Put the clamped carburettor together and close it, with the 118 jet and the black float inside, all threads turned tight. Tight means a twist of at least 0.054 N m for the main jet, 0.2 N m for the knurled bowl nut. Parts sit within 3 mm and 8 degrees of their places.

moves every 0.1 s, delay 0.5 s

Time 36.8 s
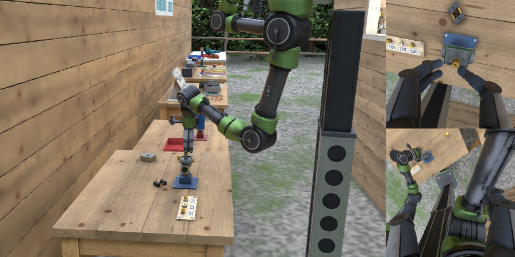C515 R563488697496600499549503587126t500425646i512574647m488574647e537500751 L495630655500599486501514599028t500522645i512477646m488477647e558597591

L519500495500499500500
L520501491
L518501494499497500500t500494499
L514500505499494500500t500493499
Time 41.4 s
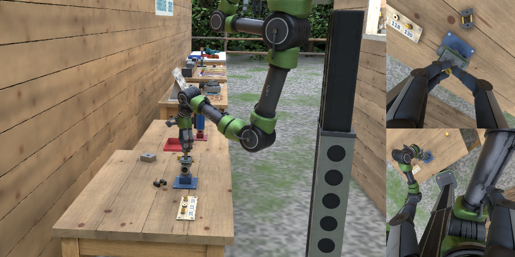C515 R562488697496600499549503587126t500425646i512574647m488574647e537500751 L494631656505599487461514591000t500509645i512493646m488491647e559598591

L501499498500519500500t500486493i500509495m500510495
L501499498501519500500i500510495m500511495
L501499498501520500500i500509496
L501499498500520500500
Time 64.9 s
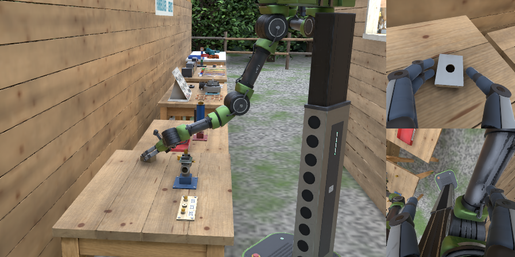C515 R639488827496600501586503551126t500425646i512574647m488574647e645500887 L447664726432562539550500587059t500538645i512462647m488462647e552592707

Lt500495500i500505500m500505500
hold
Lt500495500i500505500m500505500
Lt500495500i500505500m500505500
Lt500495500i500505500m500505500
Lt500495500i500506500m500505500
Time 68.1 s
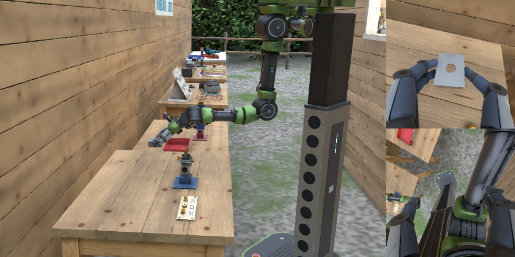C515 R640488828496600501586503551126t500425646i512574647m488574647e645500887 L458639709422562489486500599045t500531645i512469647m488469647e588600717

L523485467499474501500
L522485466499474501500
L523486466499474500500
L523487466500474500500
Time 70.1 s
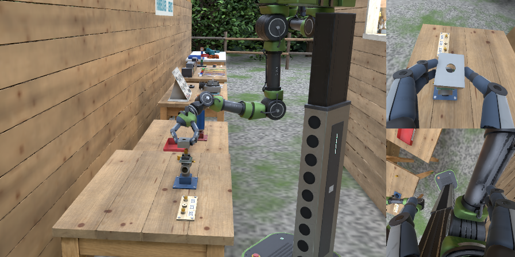C515 R640488828496600501586503551126t500425646i512574647m488574647e645500887 L493623657494562421400501508045t500531645i512469647m488469647e597600719

hold
hold
hold
L502500499
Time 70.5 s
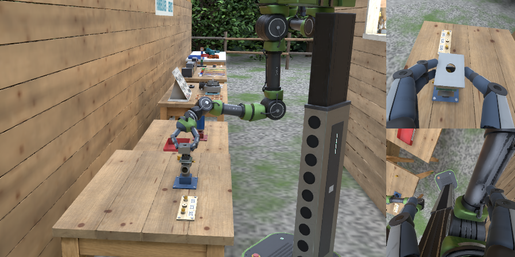C515 R640488828496600501586503551126t500425646i512574647m488574647e645500887 L493629656495561421400501507045t500531645i512469647m488469647e597600719

L504501499
L504503499
L504505499
L502506499
L501506499
L501506499
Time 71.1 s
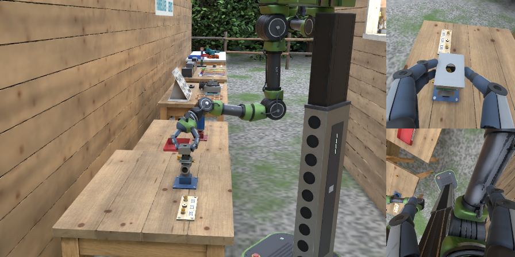C515 R640488828496600501586503551126t500425646i512574647m488574647e645500887 L494629656495561421400501507045t500531645i512469647m488469647e598600719

L501506499
L501506499
L501506499
L500506499
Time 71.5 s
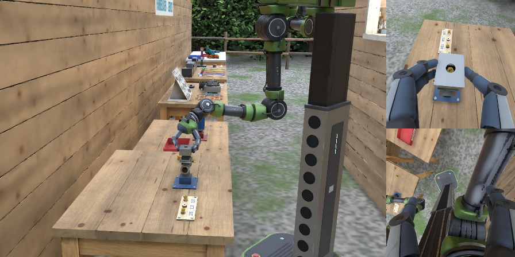C515 R640488828496600501586503551126t500425646i512574647m488574647e645500887 L494631656495561421400501507045t500531645i512469647m488469647e598600719

L500507499
L500507500
L501506500
L501506500
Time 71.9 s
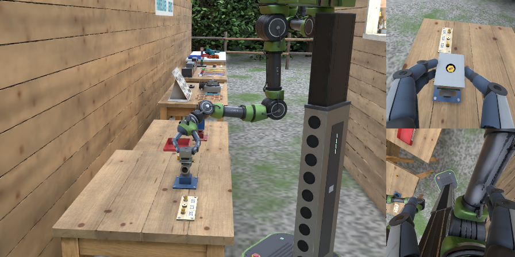C515 R640488828496600501586503551126t500425646i512574647m488574647e645500887 L494633656495561421400501507045t500531645i512469647m488469647e599600719

L501506499
L501505499
L501505499
hold
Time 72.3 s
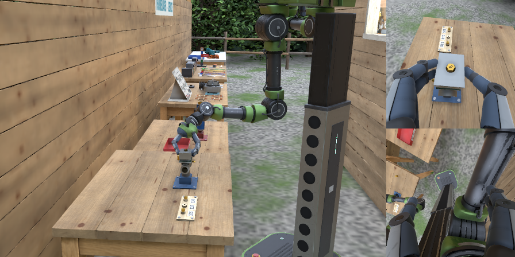C515 R640488828496600501586503551126t500425646i512574647m488574647e645500887 L494635656495561421400501507045t500531645i512469647m488469647e598600719

hold
hold
Lt500495499i500505499m500505499
L500500499t500499500i500501500m500501500
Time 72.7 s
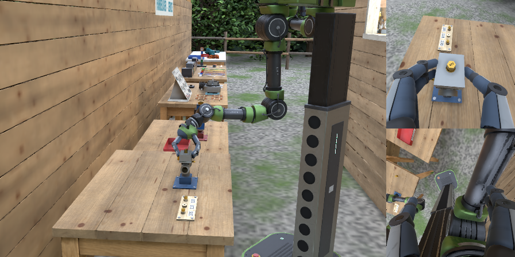C515 R640488828496600501586503551126t500425646i512574647m488574647e645500887 L494637656495561421400501507045t500531645i512469647m488469647e598600719

Lt500501500i500499500m500499500
L500498499t500502500i500498500m500497500
L500490500501501500500t500503500i500496500m500496500
L500481503502502500500t500506500i500495500m500495500
L499472516506504498500t500507500i500494500m500494500
L497469533510507497500t500506500
L495474550513510496500
L493483561515512495500
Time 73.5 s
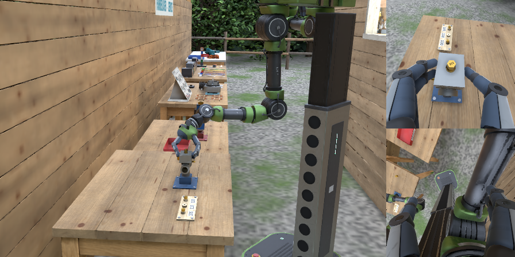C515 R640488828496600501586503551126t500425646i512574647m488574647e645500887 L494637656495561421400501507049t500533645i512467647m488467647e598600719

L493492567515512494500
L492499569516512494500
L492506569516512494500
L492511569516512495500
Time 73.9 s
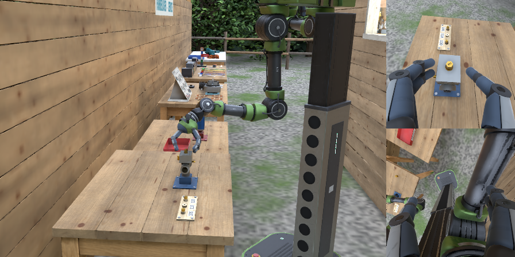C515 R640488828496600501586503551126t500425646i512574647m488574647e645500887 L494630661493565425401502510061t500539645i512462647m488461647e599600719

L492516568516512495500
L492521567516512495500
L492526565517512494500
L492531562517512494500
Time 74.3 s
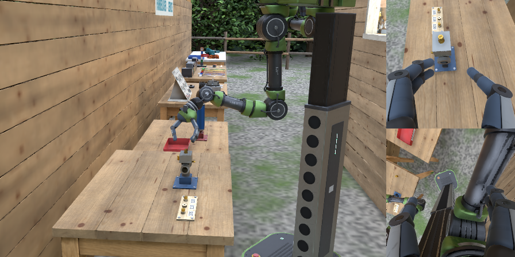C515 R640488828496600501586503551126t500425646i512574647m488574647e645500887 L491627681488577437403505524063t500541645i512461647m488460647e599600718

L493539557517512495500
L494545550516512495500
L496547537515511496500
L497543525513509496500
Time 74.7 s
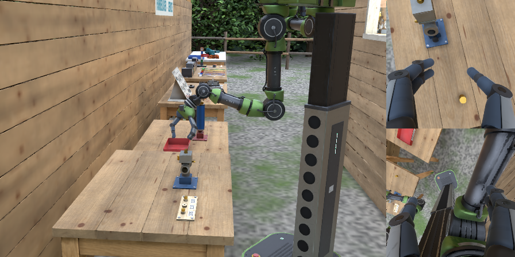C515 R640488828496600501586503551126t500425646i512574647m488574647e645500887 L488632707486588455408505539063t500541645i512461647m488460647e596600716

L498534513509506497500
L499523506506504498500
L500513502
L501506500502501500500
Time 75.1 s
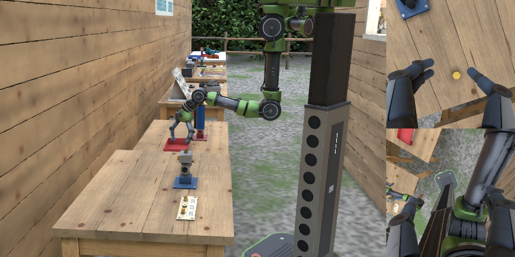C515 R640488828496600501586503551126t500425646i512574647m488574647e645500887 L486645725487595473414503552063t500541645i512461647m488460647e593600717

hold
hold
hold
hold
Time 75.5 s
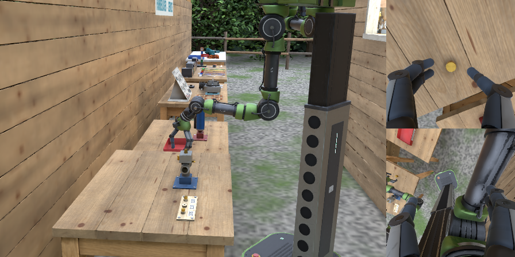C515 R640488828496600501586503551126t500425646i512574647m488574647e645500887 L485655731489598483418501558063t500541645i512461647m488460647e591600717

hold
L500508501t500492500i500508500m500508500
L500516502t500488500i500512500m500512500
L500520502t500488500i500512500m500512500
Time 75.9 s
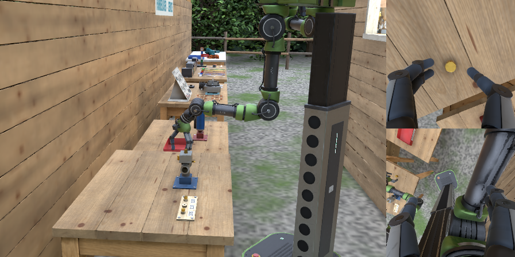C515 R640488828496600501586503551126t500425646i512574647m488574647e645500887 L485656731488598484419500558063t500541645i512461647m488460647e592600717

L500520501t500498500i500502500m500502500
L500517500t500494499i500505499m500505499
L501515499t500499500i500502500m500501500
L500509499t500496499i500504499m500504499
L501505499t500499500i500501500m500502500
Lt500498500i500502500
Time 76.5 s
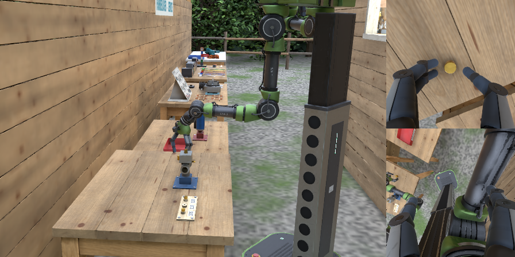C515 R640488828496600501586503551126t500425646i512574647m488574647e645500887 L485660732489598484419500558044t500531645i512470647m488470647e591600717

Lt500500501i500500501
Lt500498500i500502500m500502500
Lt500501500i500499500m500500501
Lt500496501i500505500m500504501
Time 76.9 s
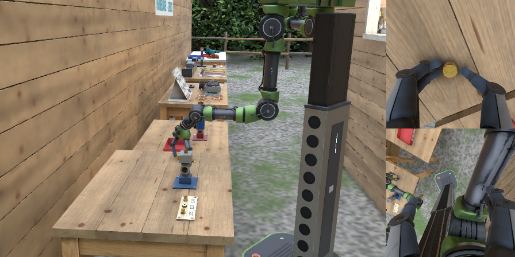C515 R640488828496600501586503551126t500425646i512574647m488574647e645500887 L485666732489598484419500558036t500527645i512474646m488473646e591600717

Li500505500m500505500
Lt500496500i500505500m500506500
Lt500494500i500505500m500506500
Lt500494500i500505500m500505500
Lt500495500i500505500m500506500
Lt500500499i500505500m500501500
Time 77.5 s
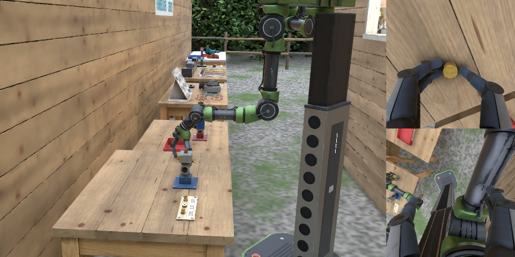C515 R640488828496600501586503551126t500425646i512574647m488574647e645500887 L485666732488598484419500558029t500524646i512478647m488477647e591600717

Lt500496498i500502499m500503498
Lt500492497i500504498m500505497
Lt500489496i500505497m500507497
L500499499i500506498
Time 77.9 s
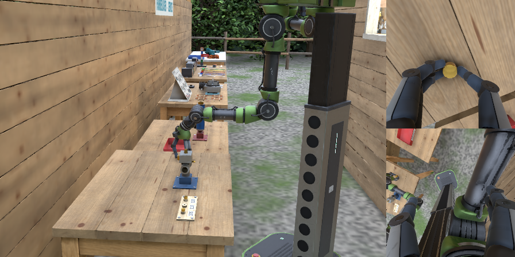C515 R640488828496600501586503551126t500425646i512574647m488574647e645500887 L485666732488598484419500558020t500519646i512482647m488482647e591600717

L500497499t500491497m500508498
L500490499500499500500i500507498
L500480497500497500500
L501467491500493500500
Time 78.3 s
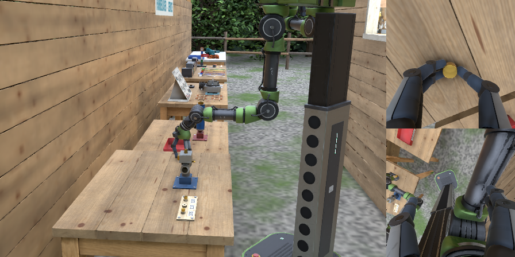C515 R640488828496600501586503551126t500425646i512574647m488574647e645500887 L485666732488598484419500558019t500519645i512483647m488482646e591600717

L503456482500489500500
L504449470500486500500
L506449460500484500500
L507453452500484499500
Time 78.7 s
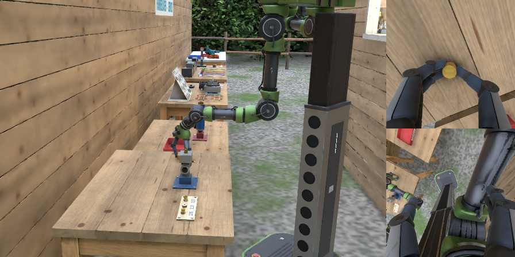C515 R640488828496600501586503551126t500425646i512574647m488574647e645500887 L485664732489598484418500558018t500518645i512483647m488482647e591600717

L507457446500483499500
L507462442500483500500
L507465440500483500500
L508469438500484500500
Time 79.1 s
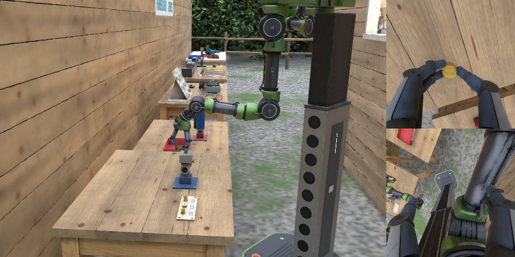C515 R640488828496600501586503551126t500425646i512574647m488574647e645500887 L486651726490598483412500548018t500518645i512483647m488482647e592600717

L508472437499484500500
L508475435499484500500
L508477434499483499500
L508480433500483499500
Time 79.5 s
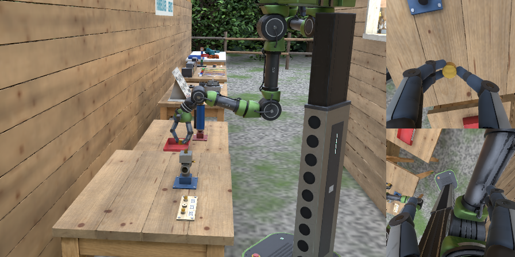C515 R640488828496600501586503551126t500425646i512574647m488574647e645500887 L488637709494598482405500531018t500518645i512483647m488482647e593600717

L509483433500483500500
L509487435500484500500
L508490439499485500500
L507496449499488500500
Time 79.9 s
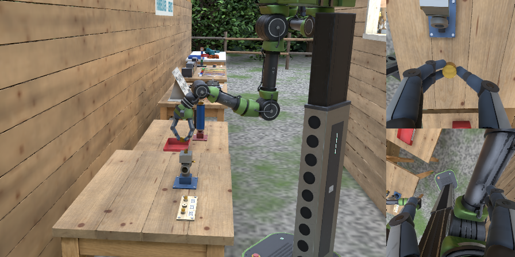C515 R640488828496600501586503551126t500425646i512574647m488574647e645500887 L490628689497598481401499513018t500518645i512483647m488482647e590600717

L505503462499491500500
L503506477499494500500
L502505488
hold
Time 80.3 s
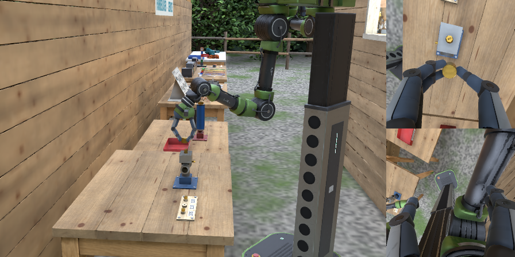C515 R639488827496600501586503551126t500425646i512574647m488574647e645500887 L493623665501598482400500493018t500518645i512483647m488482647e581600713

hold
hold
Lt500492498m500509497
hold
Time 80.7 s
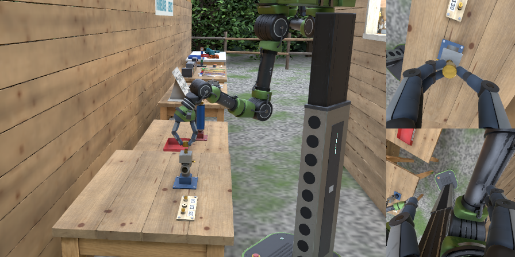C515 R639488827496600501586503551126t500425646i512574647m488574647e645500887 L494624656503598481401500485018t500518645i512483647m488482647e579599710

L501500500502500498500
L502500499503500497500
L502502499503500497500
L501503499
L501504499
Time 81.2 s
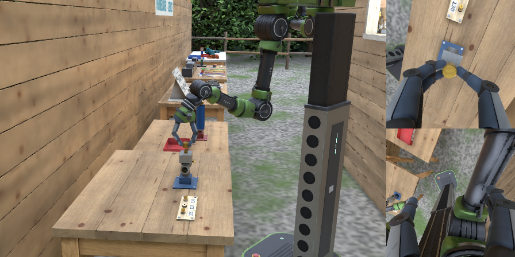C515 R639488828496600501586503551126t500425646i512574647m488574647e645500887 L494624655503598481401500484018t500518645i512483646m488482647e579599710

L501504499501500500500
L501504499
L501503500
L501504500
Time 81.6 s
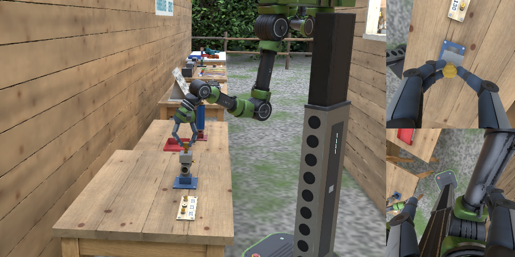C515 R639488828496600501586503551126t500425646i512574647m488574647e645500887 L494625655505598483401503484018t500518645i512483646m488483647e578599709

L501505500
L501506499
L501506499
L501505499
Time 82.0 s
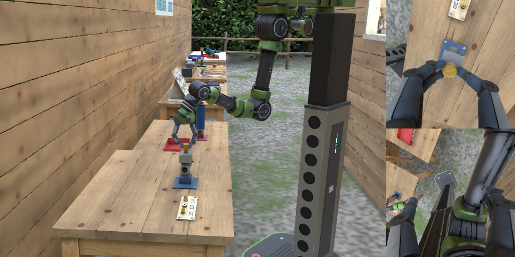C515 R639488827496600501586503551126t500425646i512574647m488574647e645500887 L494626655506599484401503484018t500518645i512483646m488483647e577599709

L501504500
L501503500
hold
hold
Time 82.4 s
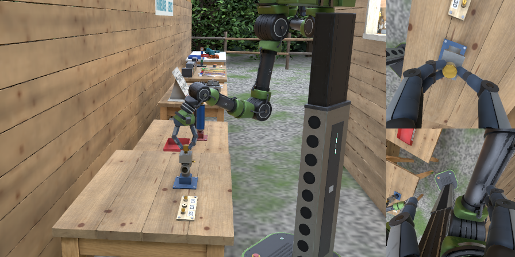C515 R639488827496600501586503551126t500425646i512574647m488574647e645500887 L494628655506599484401503484018t500518645i512483646m488483647e578599710

L501500499500508500500
L501500499500515500500
L501500499500522500500
L501500500500524500500
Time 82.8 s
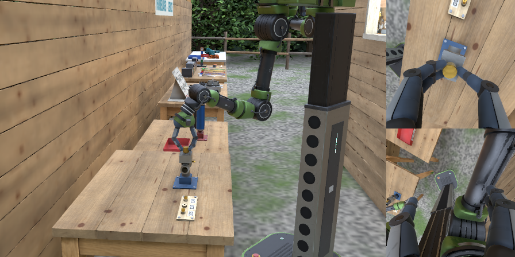C515 R639488828496600501586503551126t500425646i512574647m488574647e645500887 L494630655506599484401503484018t500518645i512484646m488483647e578599710

L501500500500525500500
L501500500500524500500
L501500499500517500500
hold
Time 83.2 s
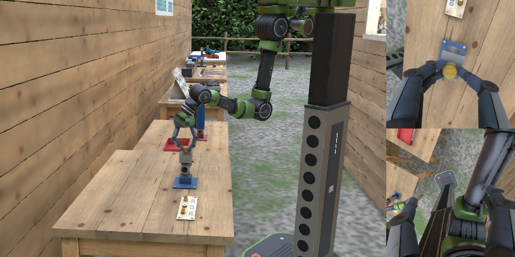C515 R639488828496600501586503551126t500425646i512574647m488574647e645500887 L494630655504599484400503496018t500518645i512484646m488483647e579599710

L501500499
hold
hold
L508500498500500502500t500494498i500505498m500506498
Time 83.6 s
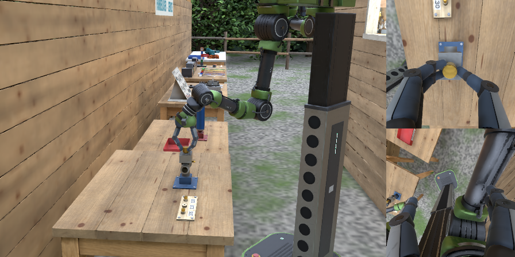C515 R640488827496600501586503551126t500425646i512574647m488574647e645500887 L494630655500599483402504520018t500518645i512484646m488483647e578599709

L514499497499500504500t500498499i500502499m500502499
L516499497499500504500t500501500i500499500m500499500
L517500498t500499500i500496501m500496501
L519500502t500498499i500494501m500494501
L523501506t500496498i500494500m500494500
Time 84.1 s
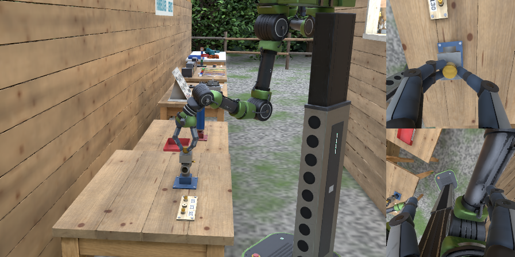C515 R639488828496600501586503551126t500425646i512574647m488574647e645500887 L494630655499599483403504525018t500518645i512484646m488483647e578599709

L527501505t500500497i500488500m500488500
L528501503i500489500
L516501509t500491497
L499501514t500486497i500496500
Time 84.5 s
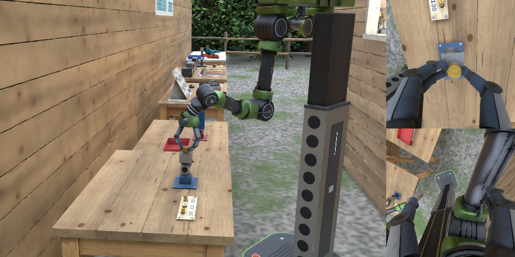C515 R639488828496600501586503551126t500425646i512574647m488574647e645500887 L496629655495598482403500525028t500528647i512484646m488483646e582600711

L477500505t500485498
L462500490t500493499
L473500471t500500501
L493500461t500504502
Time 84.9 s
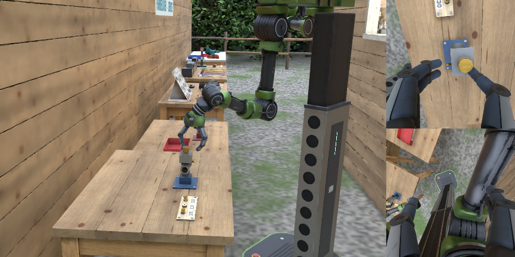C515 R639488828496600501586503551126t500425646i512574647m488574647e645500887 L503629657495598482403499526056t500544646i512472646m488471647e588600715

L510500473
L516499492
L514499509
L509499517
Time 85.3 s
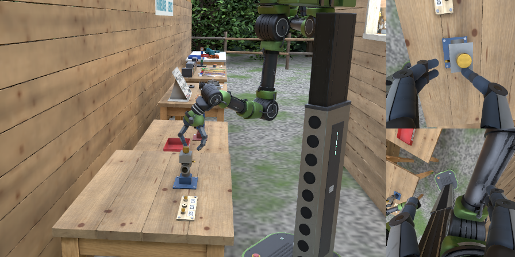C515 R640488827496600501586503551126t500425646i512574647m488574647e645500887 L498629657495598482403500525042t500528644i512469646m488469647e582600711

L509500519
L513500518500501500500t500493499
L521500512t500490499
L524500507t500488498
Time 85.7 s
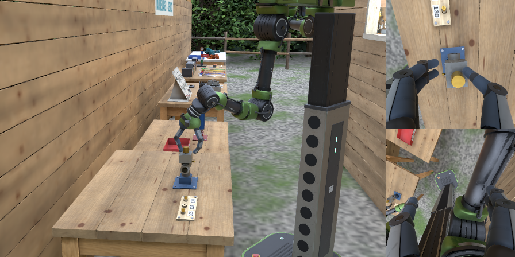C515 R639488827496600501586503551126t500425646i512574647m488574647e645500887 L498630650495598482403500525046t500533646i512469646m488469647e582599710

L515500510t500485498
L500500514t500482498
L476499504t500485498
L462500490t500497500
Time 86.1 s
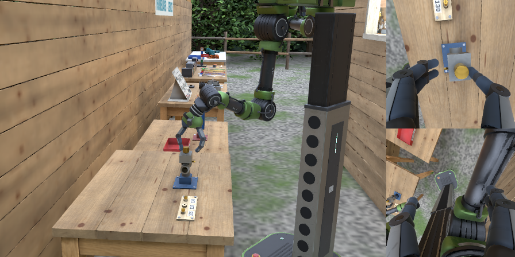C515 R639488827496600501586503551126t500425646i512574647m488574647e645500887 L500630655495598482403500525054t500541646i512469646m488469647e584600712

L472500471t500505501
L492500460t500508501
L510500471t500507501
L516499491t500503500
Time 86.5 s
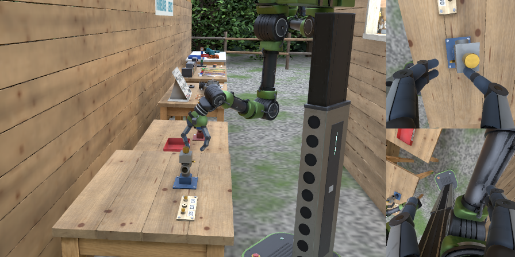C515 R640488828496600501586503551126t500425646i512574647m488574647e645500887 L504629659495598482403499525041t500528645i512469646m488469647e588600715

L514499509
L509499518
L509500519t500498500
L513500519t500493500
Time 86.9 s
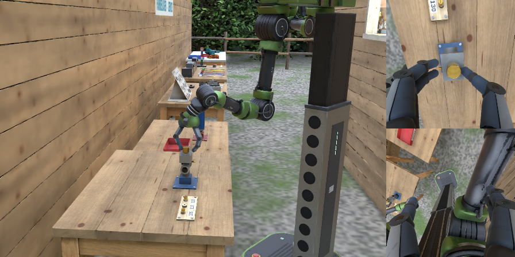C515 R639488828496600501586503551126t500425646i512574647m488574647e645501887 L496630651495598482403500525044t500531645i512469646m488469647e580599709

L521500512t500490499
L524500506t500487499
L515500510t500485498
L499500513t500483498
